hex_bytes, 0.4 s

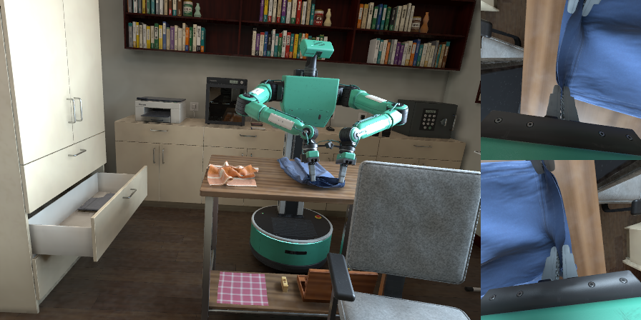R 352 427 1343, 12 94 -32, -3 -32 -95, 6. L 479 425 1339, -15 94 -31, 2 32 95, 3. Base. Camera 909, 2 26 97, 100 -6 0

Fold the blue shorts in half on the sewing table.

805805813800800800F427FF7FC809800800800F48800800800
